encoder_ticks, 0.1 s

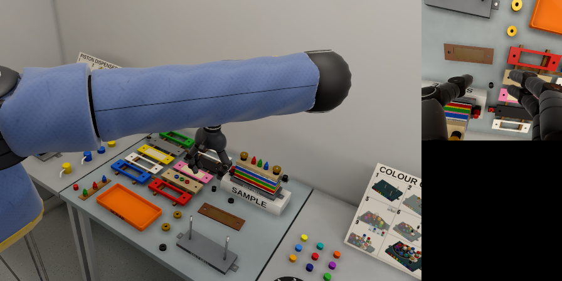R joints 96 44 -116 108 -68 -3 56, 703 -270 165, -1 0 -100, -11 99 0, 65, tips 0 -47 176, 15 40 178, -15 40 178. Torso joints 905. Base. Camera -131 -750 948, 72 41 -56, 54 -84 7
3141,2552,727,3281,1274,2018,2688,65,0,-47,176,15,40,178,-15,40,178,905,0,0,2048

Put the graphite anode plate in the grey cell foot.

3121,2510,741,3224,1278,2026,2928,55,0,-37,175,15,36,177,-15,36,177,907,0,0,2048
